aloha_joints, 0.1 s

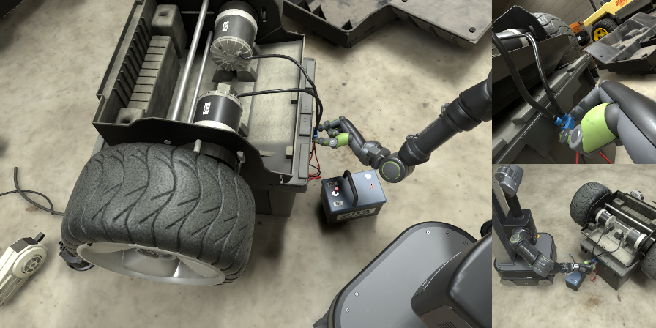R joints 107 48 21 116 -36 66 45, 530 -129 254, 67 70 -25, 73 -69 4, 10, tips 17 30 113, 20 61 112, 7 50 62, -13 48 55, -26 46 51. Torso joints 135. Camera 172 295 1119, 42 -23 -88, -63 -77 -10
[1.869, 0.845, 0.373, 2.028, -0.632, 1.146, 0.785, 0.12, 0.017, 0.030, 0.113, 0.020, 0.061, 0.112, 0.007, 0.050, 0.062, -0.013, 0.048, 0.055, -0.026, 0.046, 0.051, 0.135]

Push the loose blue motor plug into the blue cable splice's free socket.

[1.869, 0.845, 0.373, 2.061, -0.623, 1.173, 0.764, 0.00, 0.020, 0.050, 0.106, 0.022, 0.044, 0.106, 0.007, 0.050, 0.062, -0.013, 0.048, 0.055, -0.026, 0.046, 0.051, 0.135]
